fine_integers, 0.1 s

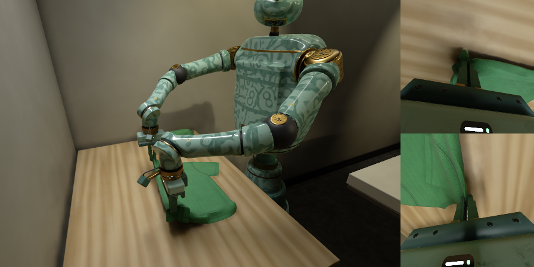R 545 -121 81, 1 0 -100, 100 -7 1, 5. L 564 202 78, 1 -1 -100, -7 -100 1, 3. Base. Camera 717 712 560, -40 -82 -40, -90 44 0
54505,-12131,8109,22865,21408,79,465,56444,20211,7752,31326,-1069,128,341,0,0,0

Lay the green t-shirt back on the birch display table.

54555,-12119,7951,22861,21408,78,681,56490,20226,7587,31329,-1051,127,0,-1,1,1
